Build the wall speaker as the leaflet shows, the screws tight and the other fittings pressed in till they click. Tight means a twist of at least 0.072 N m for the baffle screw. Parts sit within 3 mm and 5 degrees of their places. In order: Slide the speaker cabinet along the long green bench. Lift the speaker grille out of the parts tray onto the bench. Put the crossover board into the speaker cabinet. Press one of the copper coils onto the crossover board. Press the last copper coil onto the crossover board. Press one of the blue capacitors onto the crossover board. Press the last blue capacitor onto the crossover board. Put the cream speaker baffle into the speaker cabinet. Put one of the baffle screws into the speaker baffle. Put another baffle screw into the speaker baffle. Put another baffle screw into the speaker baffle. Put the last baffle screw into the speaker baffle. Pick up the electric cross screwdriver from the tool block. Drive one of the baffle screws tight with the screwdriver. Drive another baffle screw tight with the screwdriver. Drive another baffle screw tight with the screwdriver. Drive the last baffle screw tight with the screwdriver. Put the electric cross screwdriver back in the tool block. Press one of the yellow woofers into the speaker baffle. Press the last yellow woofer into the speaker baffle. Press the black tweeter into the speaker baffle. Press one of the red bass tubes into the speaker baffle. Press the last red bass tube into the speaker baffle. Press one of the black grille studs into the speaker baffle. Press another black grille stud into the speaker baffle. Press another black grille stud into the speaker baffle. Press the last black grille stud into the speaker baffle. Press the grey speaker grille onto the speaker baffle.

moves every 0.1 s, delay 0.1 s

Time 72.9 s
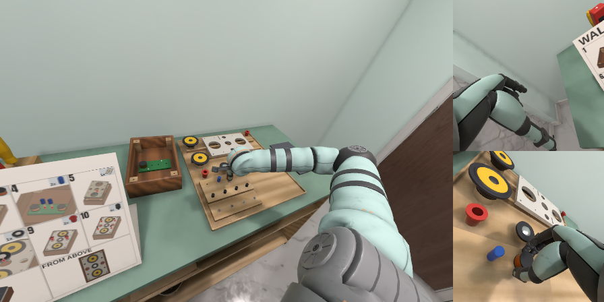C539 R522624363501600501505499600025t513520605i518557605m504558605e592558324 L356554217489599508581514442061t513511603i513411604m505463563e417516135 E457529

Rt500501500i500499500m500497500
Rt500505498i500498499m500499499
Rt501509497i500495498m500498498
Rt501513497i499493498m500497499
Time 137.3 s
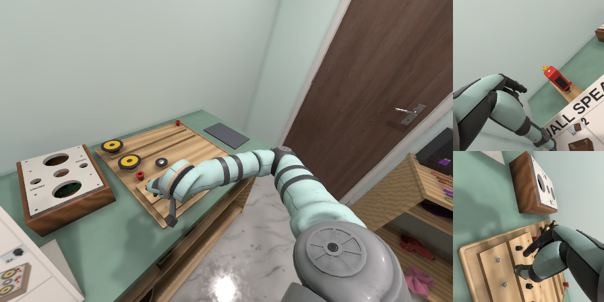C538 R469612324511594533405501530010t513523605i513555605m505536563e554574337 L356555217489599508581513442061t513511603i513411604m505463563e418516135 E457529

B505518476
B503511485
B501505494
hold
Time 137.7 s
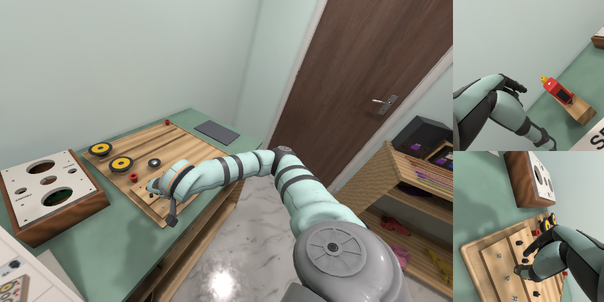C538 R469612324511594533405501530010t513523605i513555605m505536563e554574337 L356555217489599508581513442061t513511603i513411604m505463563e418516135 E457529

hold
hold
hold
R498506499
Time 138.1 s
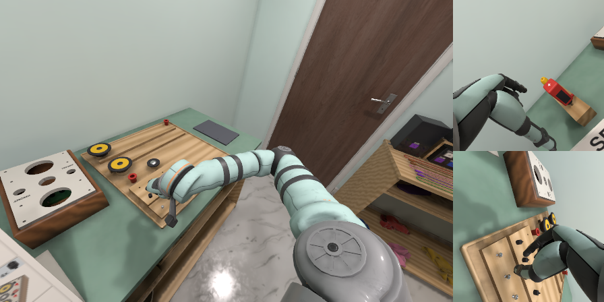C539 R469612324511594533405500530010t513523605i513555605m505536563e553574336 L356554217489599508581514442061t513511603i513411604m505463563e417516135 E457529

R497513498500499500500
R497515497
R498515497
R499508498
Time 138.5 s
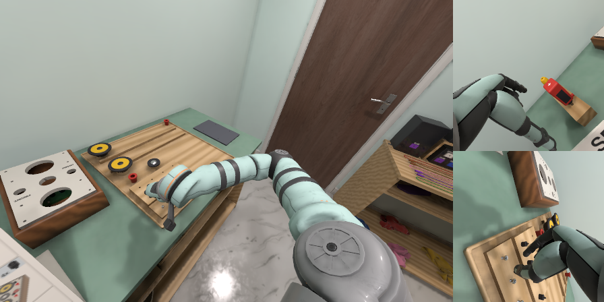C539 R467617323511594533404501529010t513523605i513555605m505536563e552578335 L356555217489599508581514442061t513511603i513411604m505463563e417516135 E457529

R500501499
hold
hold
R501506501500499501500
